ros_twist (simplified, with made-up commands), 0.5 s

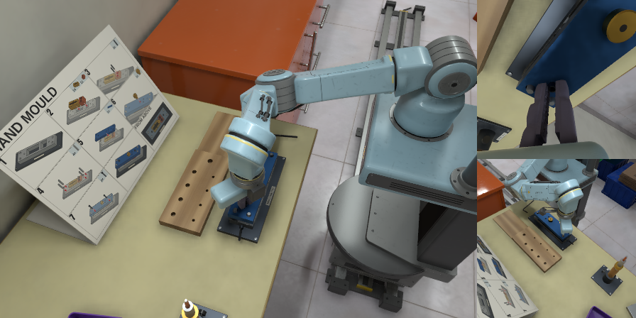R 421 424 807, 0 0 -100, -61 -79 0, 9. Camera 289 852 1520, 21 -58 -79, -95 -33 -1

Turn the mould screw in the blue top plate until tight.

twist: {linear: {x: -0.001, y: 0.008, z: 0.000}, angular: {x: -0.01, y: 0.01, z: -1.91}}
gripper: {position: 0.000}
